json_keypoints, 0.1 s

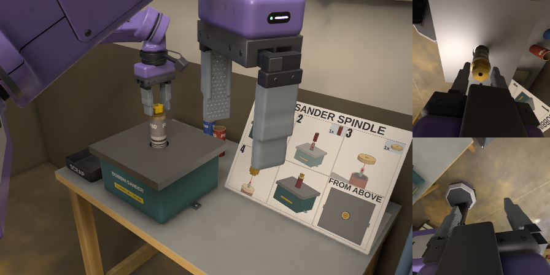R 405 -425 476, 0 0 -100, 0 -100 0, 94. L 483 165 260, 0 0 -100, 93 37 0, 46. Base. Camera 254 -694 624, 35 82 -46, 92 -39 1
{"right": {"points": [405.0, -424.8, 596.2, 405.0, -367.8, 476.3, 405.0, -481.8, 476.2]}, "left": {"points": [482.5, 164.9, 379.5, 513.6, 177.4, 259.7, 452.3, 152.8, 259.4]}, "base": [0.0, 0.0, 0.000]}

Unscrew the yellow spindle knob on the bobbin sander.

{"right": {"points": [404.9, -425.0, 596.2, 404.9, -367.9, 476.2, 404.9, -481.9, 476.2]}, "left": {"points": [482.6, 164.9, 378.4, 495.9, 166.9, 258.5, 470.2, 163.2, 258.4]}}
